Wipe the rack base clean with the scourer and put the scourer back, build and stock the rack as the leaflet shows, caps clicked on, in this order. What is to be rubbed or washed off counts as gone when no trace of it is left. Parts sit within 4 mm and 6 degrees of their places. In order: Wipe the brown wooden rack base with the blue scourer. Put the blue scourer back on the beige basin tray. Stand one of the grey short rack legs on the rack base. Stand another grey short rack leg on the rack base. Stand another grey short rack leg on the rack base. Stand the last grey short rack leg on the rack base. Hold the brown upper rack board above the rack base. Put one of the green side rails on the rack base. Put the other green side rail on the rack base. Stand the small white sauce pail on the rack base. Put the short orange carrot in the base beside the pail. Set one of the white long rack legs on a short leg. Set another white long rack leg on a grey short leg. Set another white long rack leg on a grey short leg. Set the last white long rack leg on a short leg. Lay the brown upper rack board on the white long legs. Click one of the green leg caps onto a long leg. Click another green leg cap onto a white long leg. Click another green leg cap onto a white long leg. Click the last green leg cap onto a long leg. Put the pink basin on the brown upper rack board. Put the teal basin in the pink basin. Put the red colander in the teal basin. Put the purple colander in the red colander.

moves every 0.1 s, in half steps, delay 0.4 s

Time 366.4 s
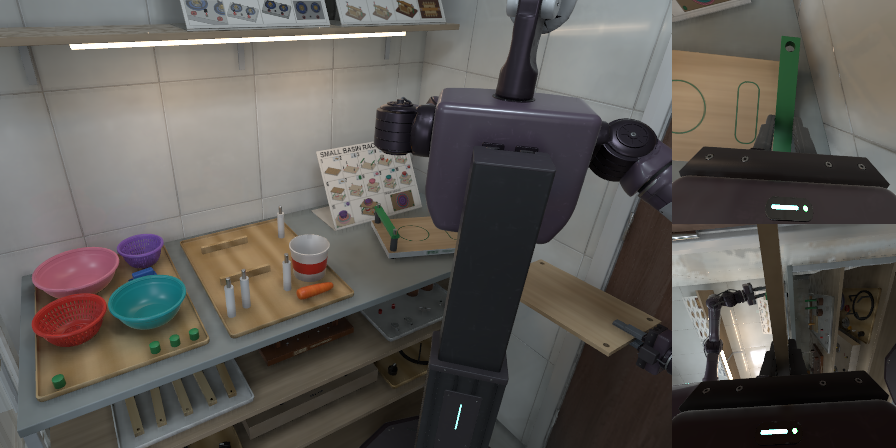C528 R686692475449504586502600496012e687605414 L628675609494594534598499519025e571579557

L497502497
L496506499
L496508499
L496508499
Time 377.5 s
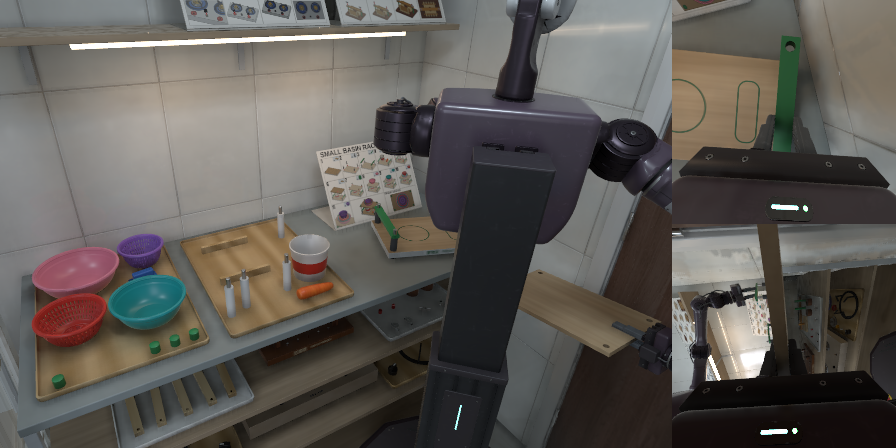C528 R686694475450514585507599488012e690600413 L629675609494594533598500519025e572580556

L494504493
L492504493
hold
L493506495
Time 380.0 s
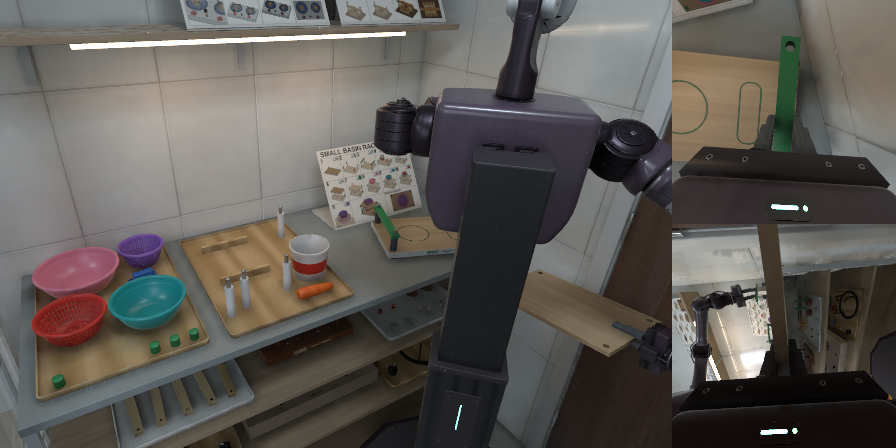C528 R686693475450514585507599488012e690600413 L627675610494594533598499520025e571580557

L501506496
L502504498
hold
L501504496
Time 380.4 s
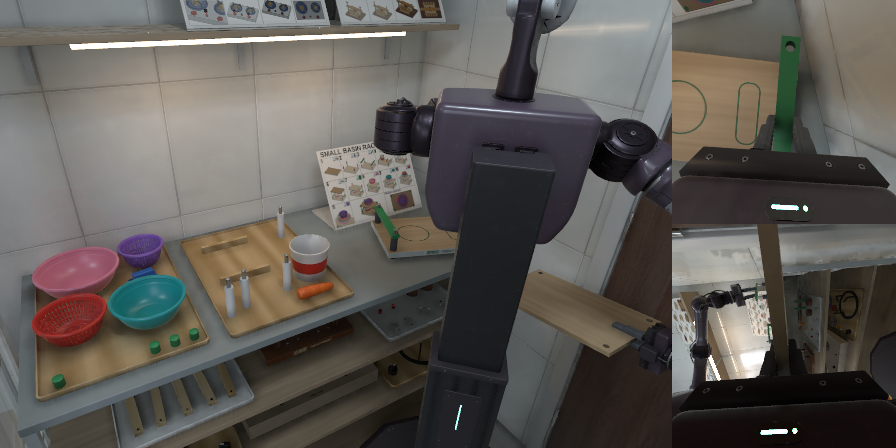C528 R686694475450514585507599488012e690600413 L628675610493594533598500520025e572580556

L503504493
L503504493
L503504493
L500504492
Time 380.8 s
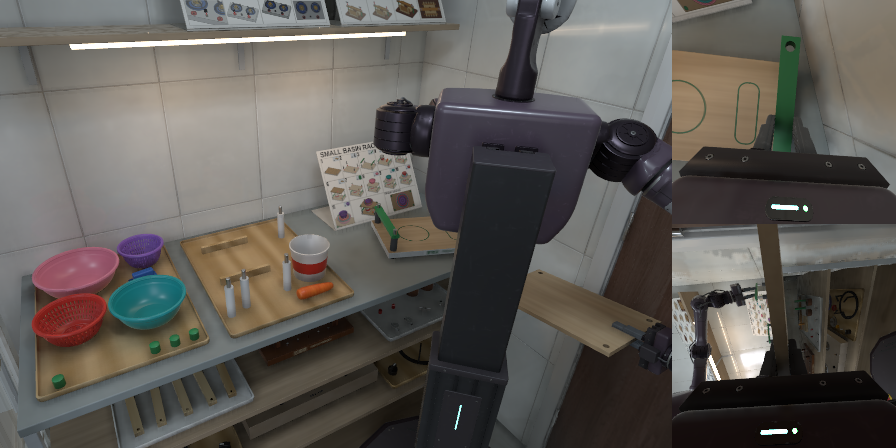C528 R687694475450514585507599488012e690600413 L629675610493594533598500520025e573580556

L500504492
hold
L496504493
hold
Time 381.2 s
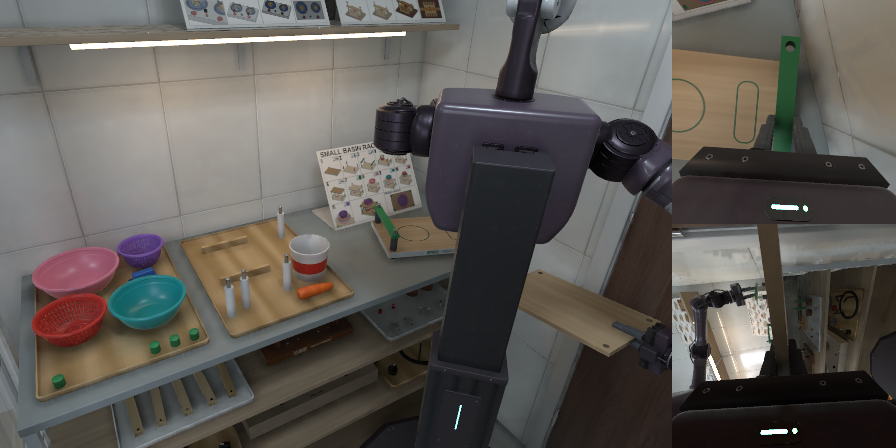C528 R687694475450514585507599488012e690600413 L629675609493594533598500520025e573580556

L496506493
L494504493
hold
L492506493
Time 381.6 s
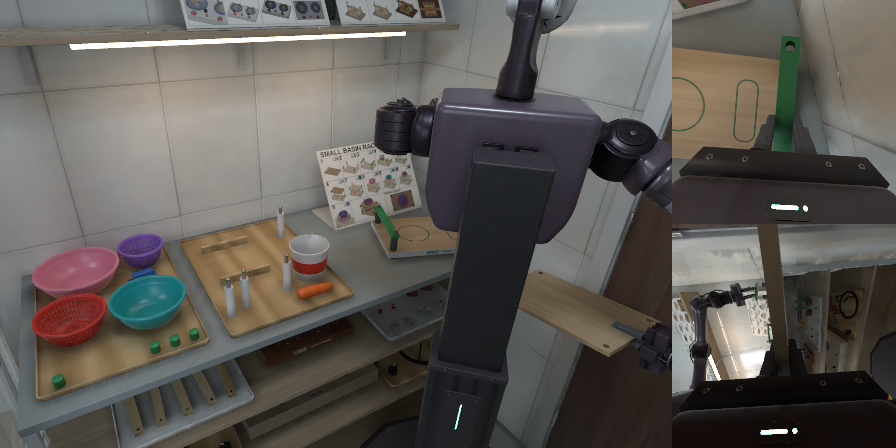C528 R687694475450514585507599488012e690600413 L629675609494594533598500520025e572580556

L492504493
L490504494
L490506494
L490506494
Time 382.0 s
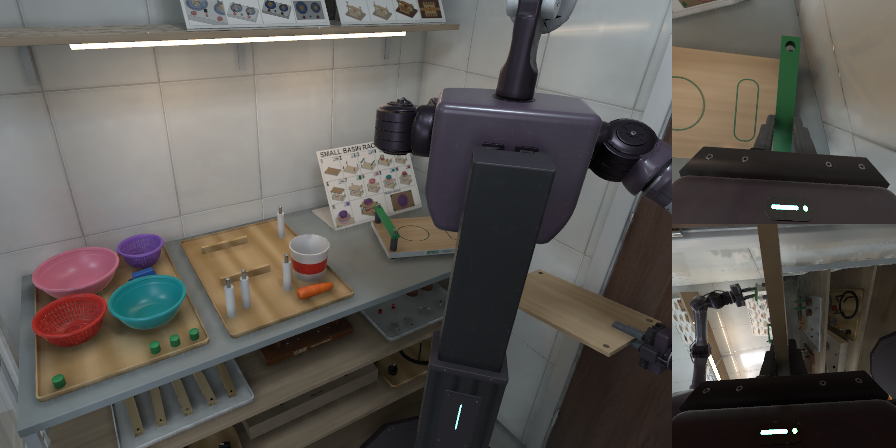C528 R687694475450514585507599488012e690600413 L629675608494594533598499520025e572580557

L490504494
L489506494
L489506496
L491502498498500500500
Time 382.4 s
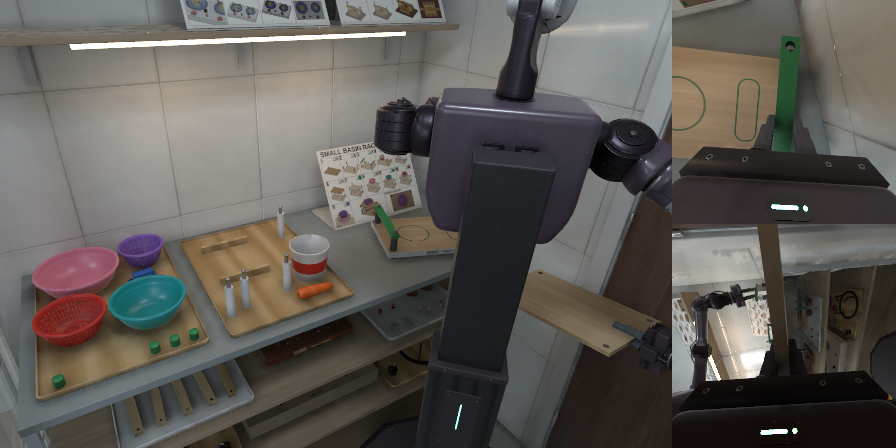C528 R687694475450514585507599488012e690600413 L629675608494594533598499520025e570580557

L493502497
L495504497498500500500
L495506497
hold
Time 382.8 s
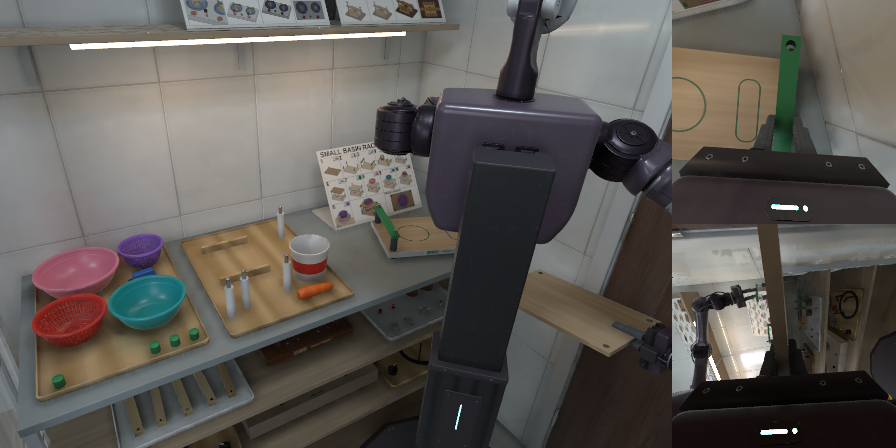C528 R687694475450514585507599488012e690600413 L628676608494594534598499519025e570580558

L495504497
L495506497
hold
L495504495500500500500
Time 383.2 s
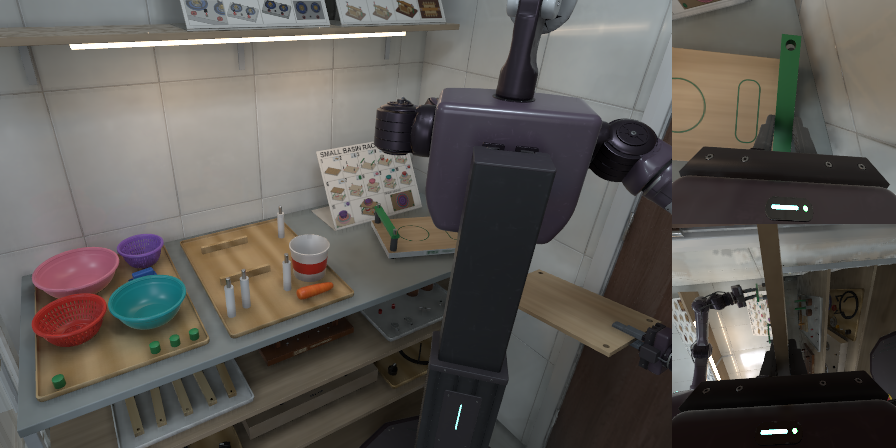C528 R687694475450514585507599488012e690600413 L628676608494594535598499519025e570580557

L495504495
L495504497
L495504497
L495504497
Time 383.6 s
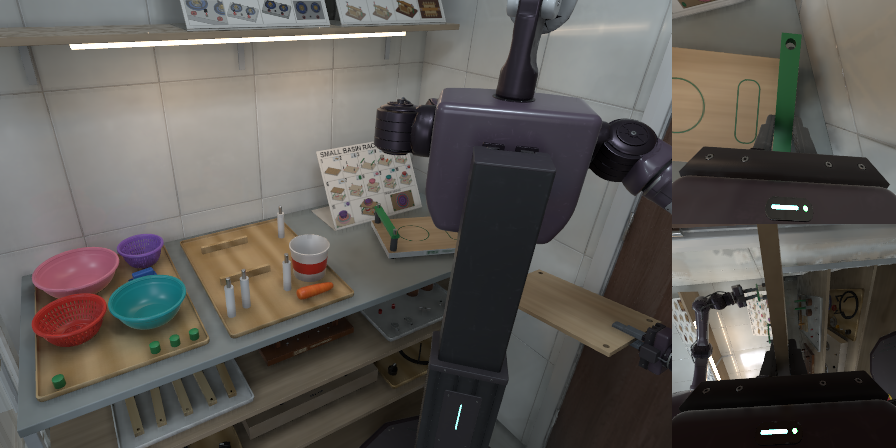C528 R687694475450514585507599488012e690600413 L628677608494593535598499519025e570581557

L495506497500500498500
hold
L495504497
L496504499498498500500
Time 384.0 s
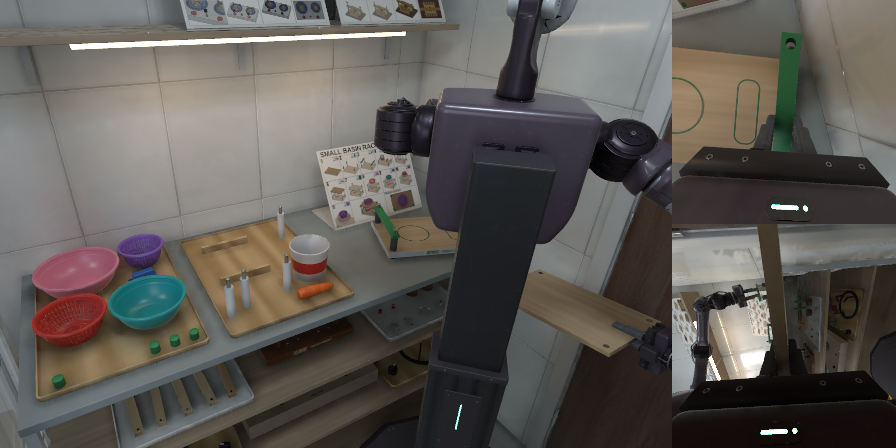C528 R687694475450514585507599488012e690600413 L628678608494593536598499519025e571581557

hold
L495504497
L495506497
hold
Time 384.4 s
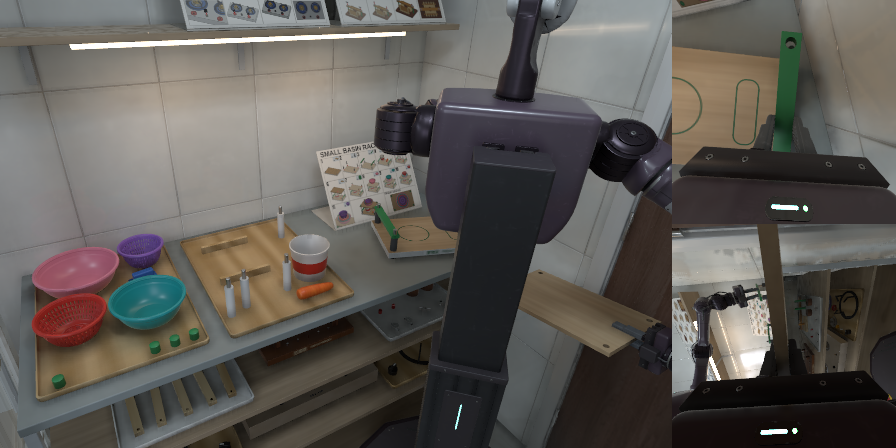C528 R686694475450514585507599488012e690600413 L628678608494593537598499520025e570581557

L495506497498500500500
L495508497
hold
hold
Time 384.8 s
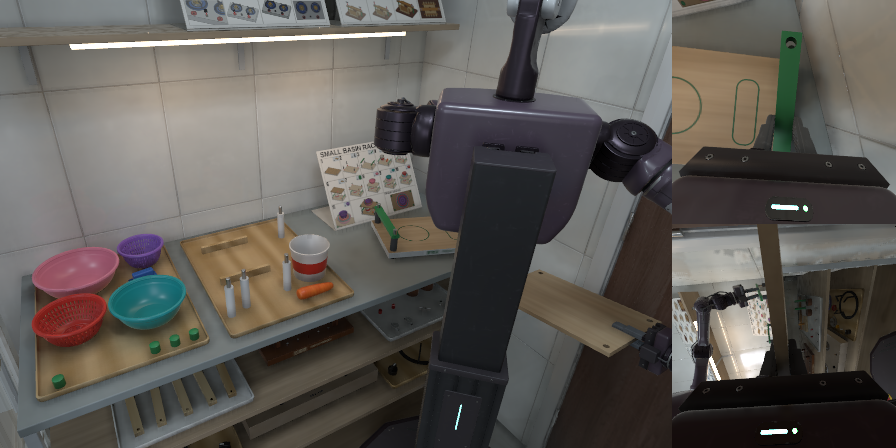C528 R687694475450514585507599488012e690600413 L628678608494593537598499520025e571582557

R498498500500500500500 L498498498500500500500
hold
hold
L496498499
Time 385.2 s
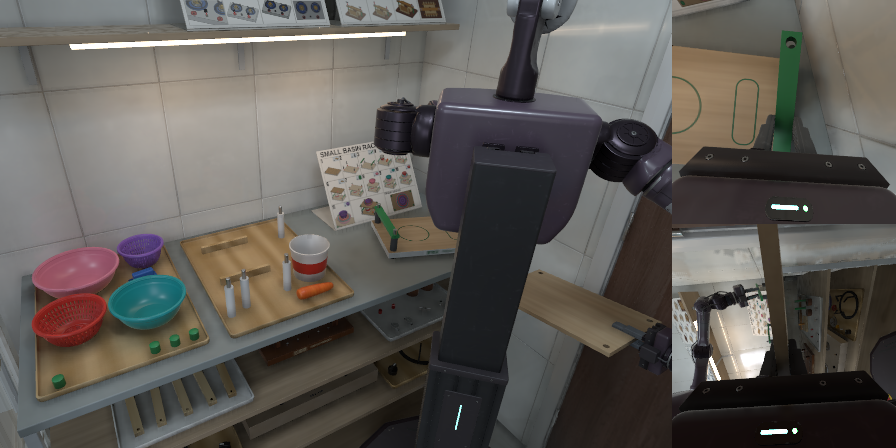C528 R687694475450514585507599488012e690600413 L629679608494593537598499520025e571582556

hold
hold
L500496500502502500500
L504494499502504502500
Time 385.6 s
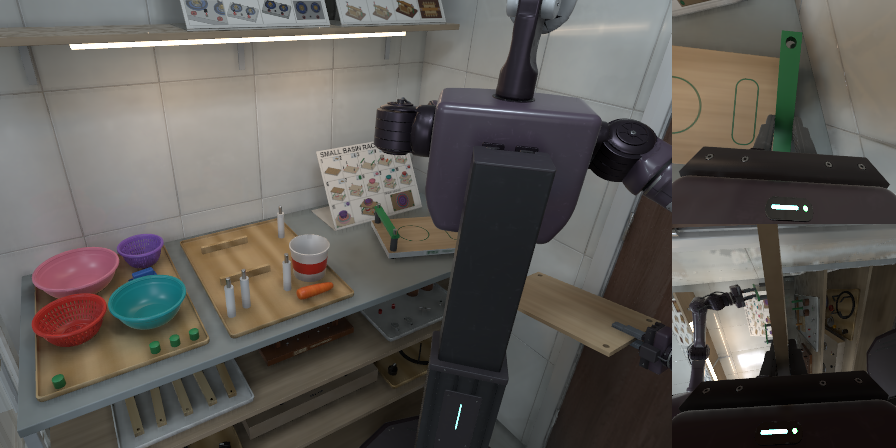C528 R687694475450516585508599486012e691599413 L629679608494593537598499520025e571582556

hold
L500496498500500500500
L497502497494500499500
R496494499 L497508497489500498500
L497510497487500497500
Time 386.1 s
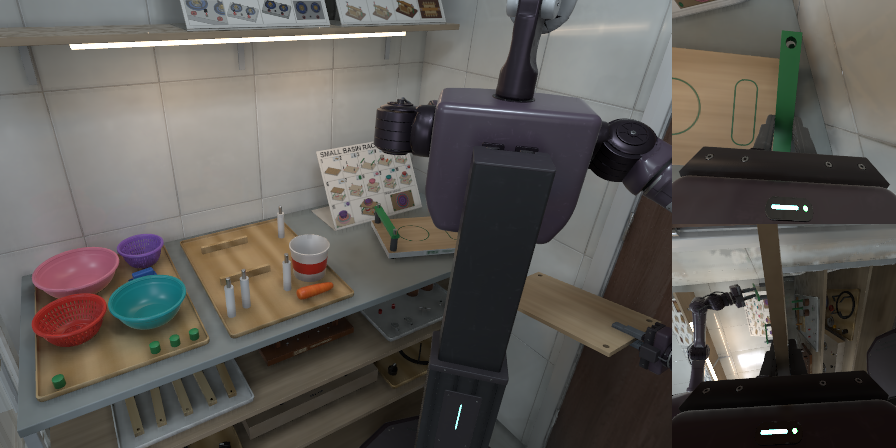C528 R687694475450516585508599486012e691599413 L629678608494592537598499518025e572582556

L497510497489500496500
L496510499491500498500
L496510499489500498500
L495508497491500498500
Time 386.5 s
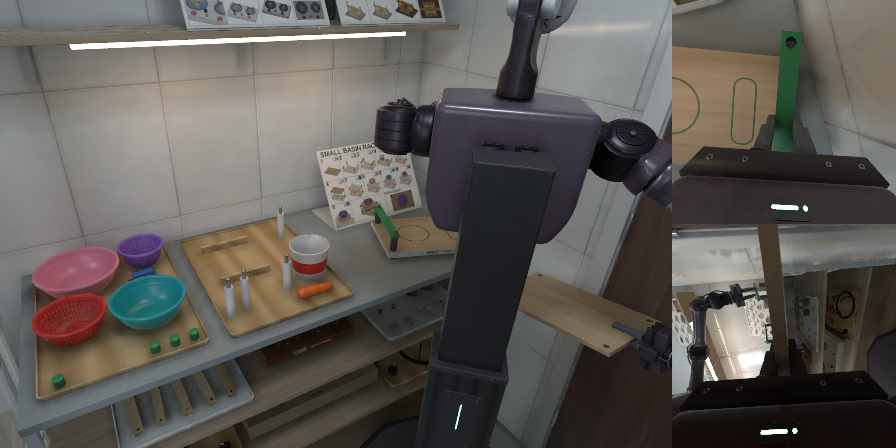C528 R687694475450516585508599486012e691599413 L630680608494594532598500518025e573583555

L497502497496500499500
L495502497
hold
hold
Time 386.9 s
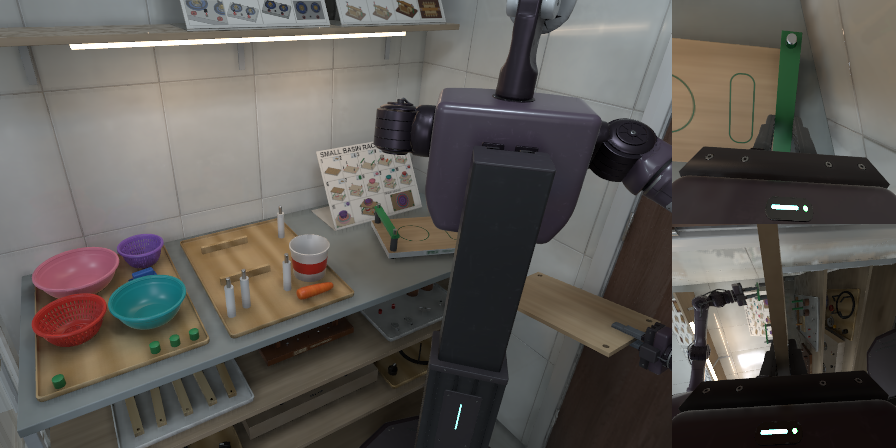C528 R687694475450516585508599486012e691599413 L630682608496597524598500518025e576586553

L495500497498500498519
hold
hold
hold
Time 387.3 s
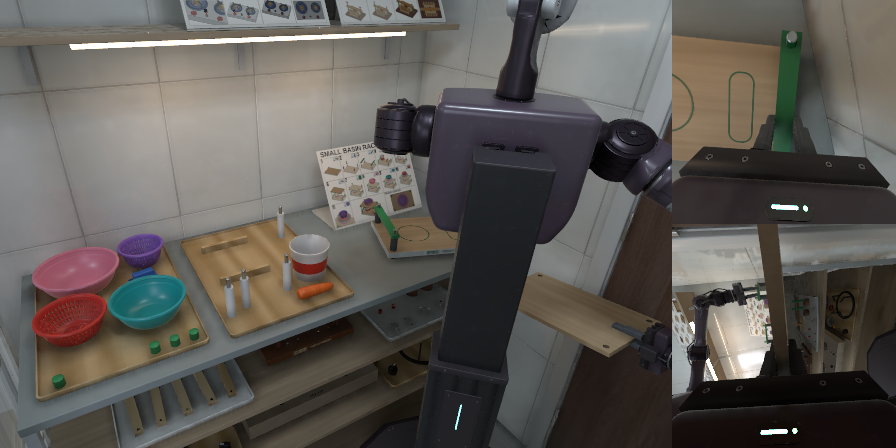C528 R687694475450516585508599486012e691599413 L630682608496597524598500519025e577586552

hold
R498494498507500503500 L495492495
R498490498514500507500 L493468495
R496486499521500512500 L489448494500500500488
R496486501523500511500 L464452485498498500500
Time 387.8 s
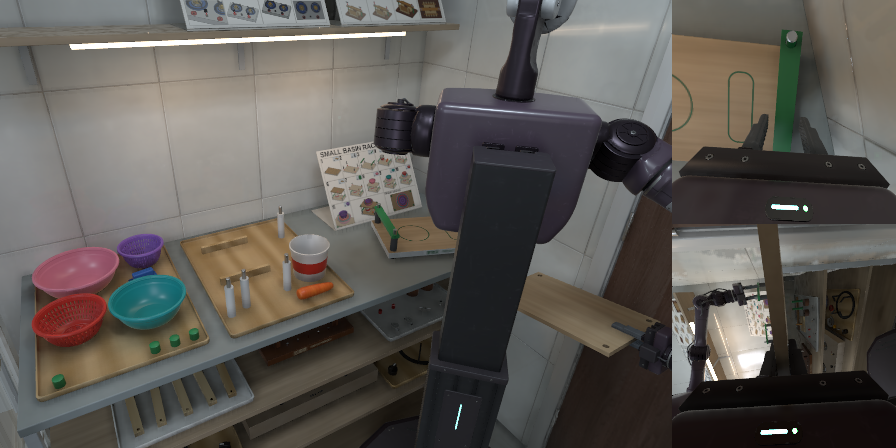C528 R687694475450516585508599486012e691599413 L630683608496597523598500519044e577586552

R496488501521500510500 L439470473496496501500
R496492499514500507500 L416482463496496501500
R496494499 L403490458494496501500
L398494455494496499500
